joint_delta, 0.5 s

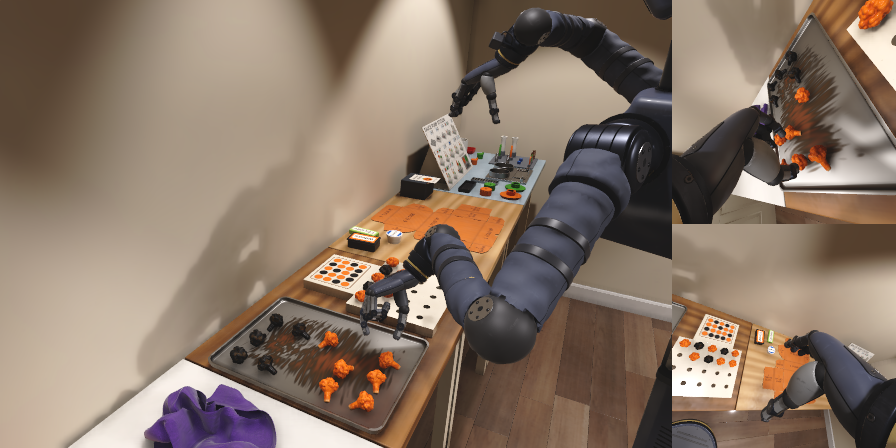R joints 120 15 -84 108 85 -96 93, 439 34 476, 0 0 -100, 100 0 0, 96, tips 15 -12 123, 21 106 124, 4 106 125, -13 107 122, -28 104 102. L joints -7 56 -22 127 3 -102 64, 347 422 91, -26 36 -90, -80 -60 0, 30, tips 15 -16 124, 15 -78 125, 6 -44 74, -10 -40 66, -22 -39 59. Torso joints 839. Base. Camera -187 1017 673, 69 -60 -40, -66 -75 1

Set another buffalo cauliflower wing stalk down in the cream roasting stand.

L368544576467515580582501t500499500i500500500m500500499r500500500l500500500 B500500500
